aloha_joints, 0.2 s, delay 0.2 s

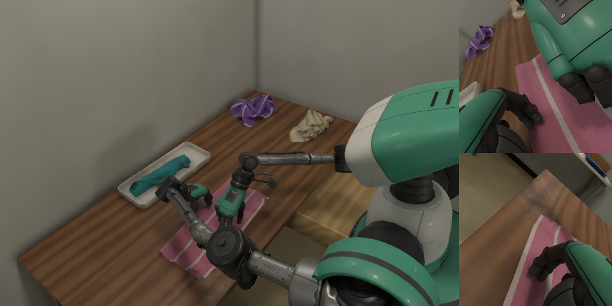R joints 55 30 -54 89 80 -71 -47, 496 -24 800, -1 2 -100, 3 100 2, 45, tips 15 17 124, 24 77 125, 6 76 125, -10 40 66, -21 39 59. L joints 79 2 -69 30 101 -67 -73, 626 -22 801, 1 -4 -100, -3 100 -4, 45, tips 15 -17 124, 24 -77 125, 6 -76 126, -10 -40 66, -21 -39 60. Torso joints 221. Base. Camera 50 593 1708, 46 -63 -62, -83 -56 -4
[1.381, 0.042, -1.208, 0.516, 1.765, -1.166, -1.283, 0.47, 0.015, -0.017, 0.124, 0.024, -0.077, 0.125, 0.006, -0.076, 0.126, -0.010, -0.040, 0.066, -0.021, -0.039, 0.060, 0.956, 0.516, -0.936, 1.547, 1.393, -1.235, -0.819, 0.47, 0.015, 0.017, 0.124, 0.024, 0.077, 0.125, 0.006, 0.076, 0.125, -0.010, 0.040, 0.066, -0.021, 0.039, 0.059, 0.221, 0.000, 0.000, 0.000]

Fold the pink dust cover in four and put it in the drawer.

[1.381, 0.034, -1.207, 0.500, 1.765, -1.166, -1.293, 0.47, 0.015, -0.017, 0.124, 0.024, -0.077, 0.125, 0.006, -0.077, 0.126, -0.010, -0.041, 0.066, -0.021, -0.040, 0.059, 0.956, 0.513, -0.938, 1.545, 1.391, -1.233, -0.819, 0.47, 0.015, 0.017, 0.124, 0.024, 0.077, 0.125, 0.006, 0.077, 0.125, -0.010, 0.040, 0.065, -0.021, 0.040, 0.059, 0.221, 0.000, 0.000, 0.000]
